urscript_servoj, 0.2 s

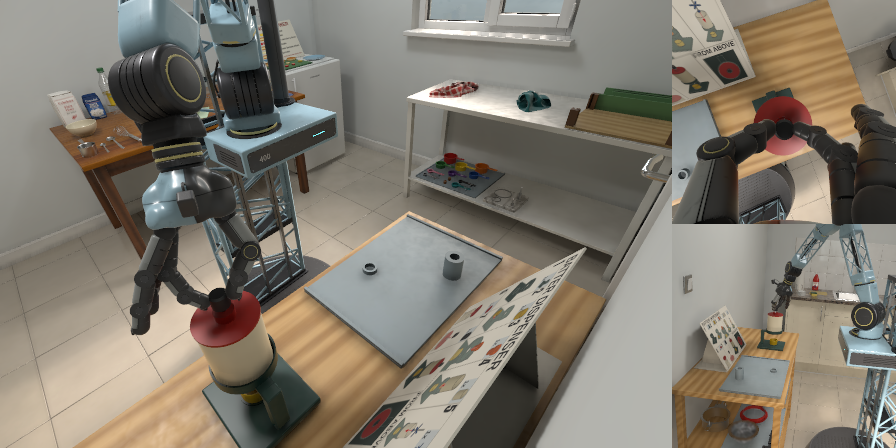R joints 32 19 -12 119 24 22 52, 556 -417 1063, 34 -20 -92, -44 -90 3, 20, tips 0 -22 175, 30 96 176, 0 21 178, -30 96 176. Torso joints 527. Camera 935 -530 1418, -59 55 -59, 72 69 -7
servoj([0.5572, 0.3240, -0.2072, 2.0801, 0.4270, 0.3761, 0.9050])
rq_move(222)
set_thumb([0.000, -0.022, 0.175])
set_index([0.030, 0.096, 0.176])
set_middle([0.000, 0.021, 0.178])
set_ring([-0.030, 0.096, 0.176])
set_torso([0.527])

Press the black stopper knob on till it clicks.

servoj([0.5610, 0.3266, -0.2028, 2.0841, 0.4317, 0.3697, 0.8999])
rq_move(255)
set_thumb([0.000, 0.004, 0.163])
set_middle([0.000, -0.020, 0.156])
set_ring([-0.030, 0.095, 0.176])
